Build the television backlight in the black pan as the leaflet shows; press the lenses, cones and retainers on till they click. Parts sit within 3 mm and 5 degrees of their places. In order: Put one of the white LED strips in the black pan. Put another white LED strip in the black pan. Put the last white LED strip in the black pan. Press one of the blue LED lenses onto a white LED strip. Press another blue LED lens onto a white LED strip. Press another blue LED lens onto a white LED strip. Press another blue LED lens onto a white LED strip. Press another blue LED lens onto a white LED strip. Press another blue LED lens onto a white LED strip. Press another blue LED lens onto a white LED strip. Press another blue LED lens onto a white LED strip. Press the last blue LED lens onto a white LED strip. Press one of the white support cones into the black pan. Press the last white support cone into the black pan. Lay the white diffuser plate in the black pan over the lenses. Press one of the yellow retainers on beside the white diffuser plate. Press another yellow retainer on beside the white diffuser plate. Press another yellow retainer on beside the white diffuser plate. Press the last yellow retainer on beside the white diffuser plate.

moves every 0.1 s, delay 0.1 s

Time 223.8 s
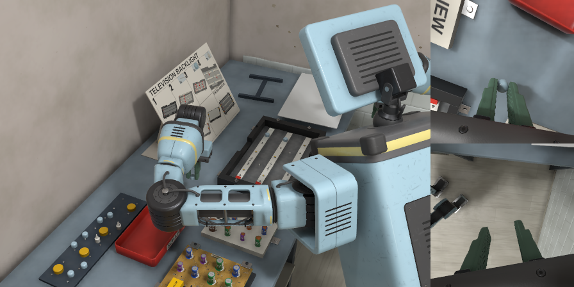C536 R638725590499600500513500599036e709699584 L489740536499600500403499526016e475699458

L545500528
L545500529e509503543
L546501529e511501543
L545501528
L545500528
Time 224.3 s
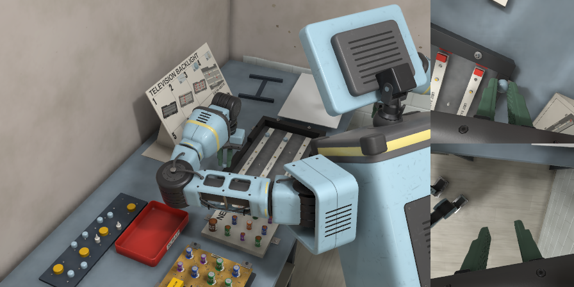C536 R638725590499600500513500599036e709699584 L514740551500600500403499526016e479701480

L545500528
L546500528e523499542
L545500529e524489540
L545500529e526489538
L545500528e530494538
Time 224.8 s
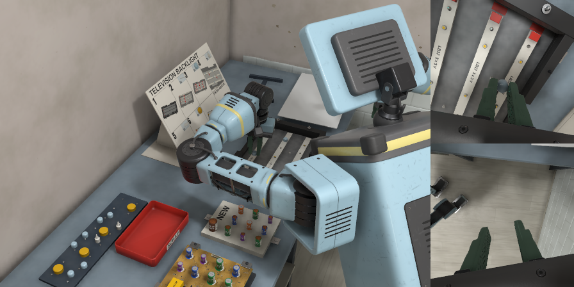C536 R638725590499600500513500599036e709699584 L539740566499600500403499526016e490701504

L545500528e534498537
L545500528e536498534
L545500528e539497532
L545500528e541496530
L545500528e543496527
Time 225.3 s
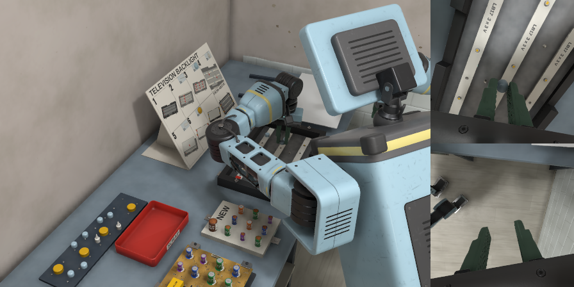C536 R638725590499600500513500599036e709699584 L564740581500600500403500526016e509698523

L544502527e545497524
L540506525e544498520
L528512518
L516516511
L506512504
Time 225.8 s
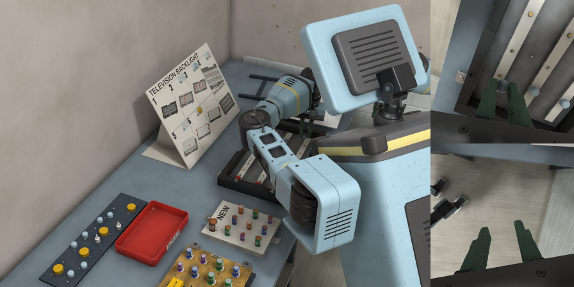C536 R638725590499600500513500599036e709699584 L583744593500600500403500526016e531697535

L501504501
hold
hold
L499509500
L498518500
L498518500
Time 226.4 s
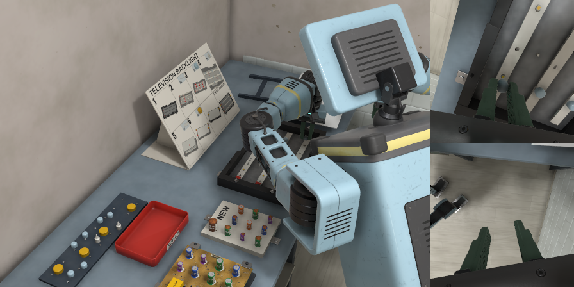C536 R638725590499600500513500599036e709699584 L584747594500600501403500526016e533700536

L499513500
L500511500
L500510500
L500512500
L500516500
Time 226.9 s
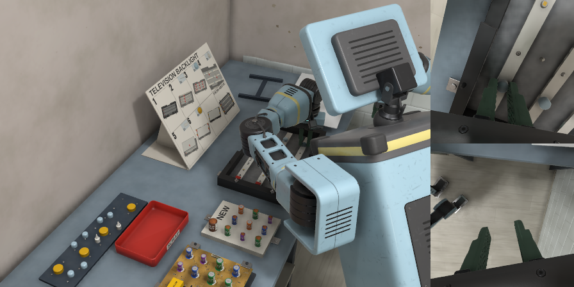C536 R638725590499600500513500599036e709699584 L584753594500600501403500526016e533703535

hold
L500517500
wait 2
L500512500
L500507500
L500502500
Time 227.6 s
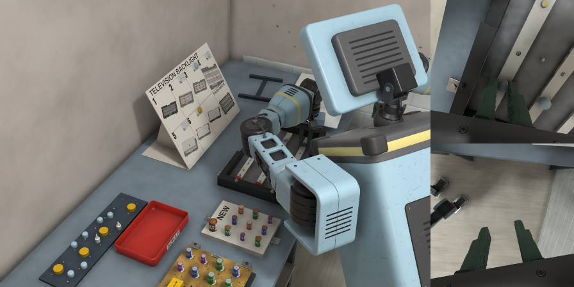C536 R638725590499600500513500599036e709699584 L584753594500600501403499526016e533703535

L500498500
hold
L500498500
hold
hold
L500500500
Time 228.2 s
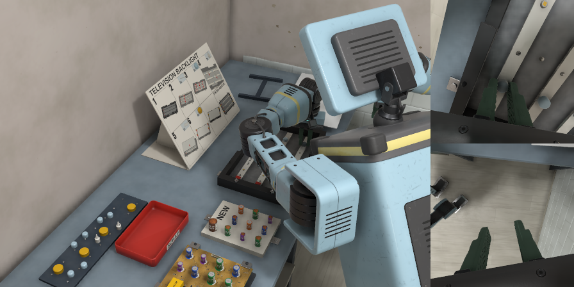C536 R638725590499600500513500599036e709699584 L584753594500600501403500526016e533703535

L500501500
hold
L500501500
hold
hold
L500500500500500500510
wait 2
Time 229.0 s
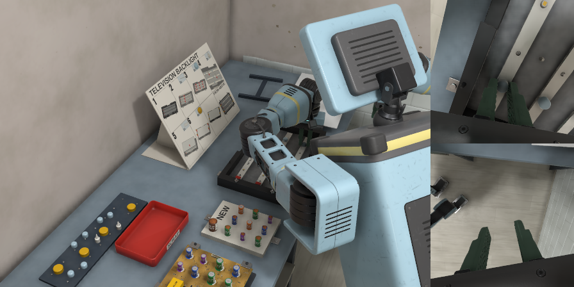C536 R638725590499600500513500599036e709699584 L584753594500600501403500526017e533703535

hold
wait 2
L500498500
L500488500
L498476498e497486501
L486471491e483483496
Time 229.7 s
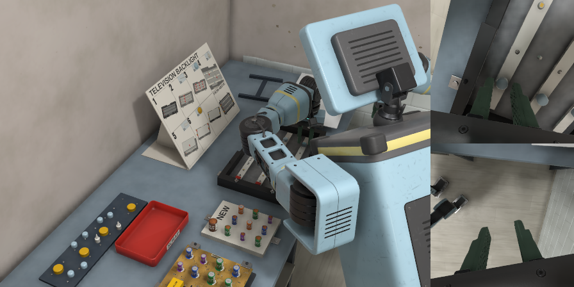C536 R638725590499600500513500599036e709699584 L584749594500600501403500526026e533702535

L471473484
L459484478
L453494475
L452500473
L452500473e457501470
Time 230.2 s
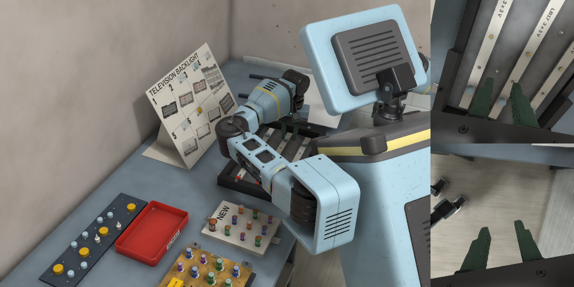C536 R638725590499600500513500599036e709699584 L565740584500600501403500526026e515698528

L451501473499500500500e460500468
L451500473e464501467
L451500473e466501464
L452500473e469501462
L452500473e472500461
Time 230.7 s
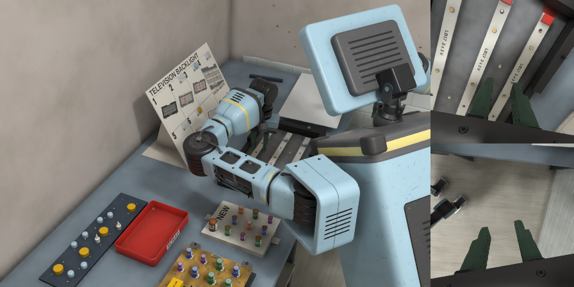C536 R638725590499600500513500599036e709699584 L538740569500600501403500526026e494699509

L452500474e475499460
L451500473e478498460
L451500473
L451501473
L451500473
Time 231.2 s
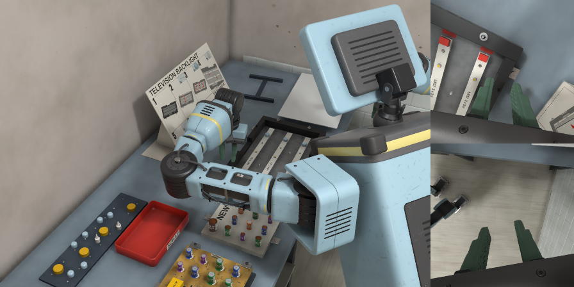C536 R638725590499600500513500599036e709700584 L512740555500600500403500526026e481699487

L452499474
L452500474
L452500473e494494465
L451500473
L452500473
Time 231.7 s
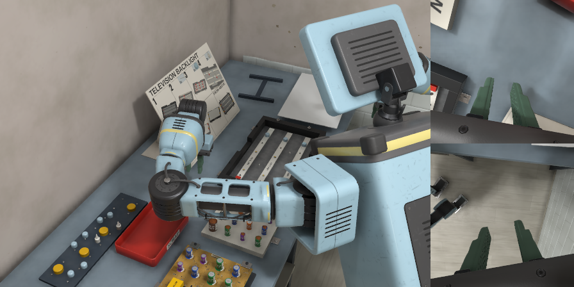C536 R638725590499600500513500599036e709699584 L485740540500600500403500526026e475697466

L452501473
L451500473
L451499473
L451500472
L452500473500500501500
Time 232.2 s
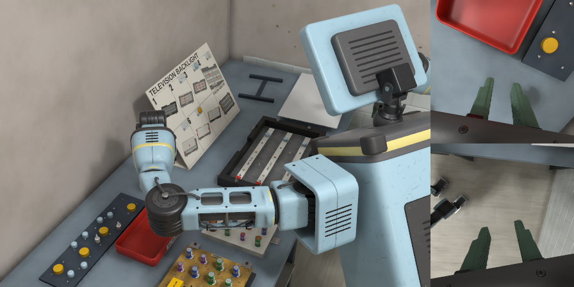C536 R638725590499600500513500599036e709699584 L459740526501600500403501526026e475696451

L452500473
L452500473e501495492
L453503474
L457507476
L470515483
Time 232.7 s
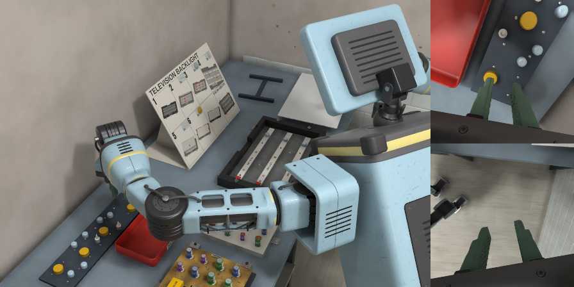C536 R638725590499600500513500599036e709699584 L433741512501600500403501526026e475695447

L483518491
L494512497
hold
L500500500
hold
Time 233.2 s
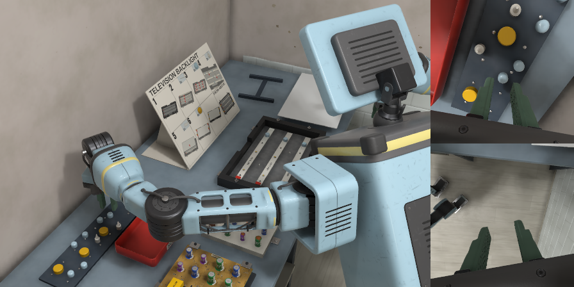C536 R638725590499600500513500599036e709699584 L427747508500600500403500526026e475696448

L500502501
L500509501500500501500
L500517502
L499519501
L499516501
L500509500
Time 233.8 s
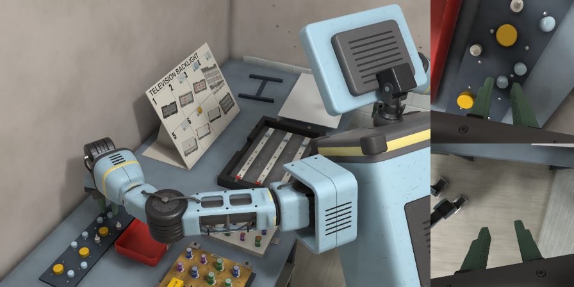C536 R638725590499600500513500599036e709699584 L426753509500600500403500526026e475698448

hold
hold
hold
L500500500500500500474
hold
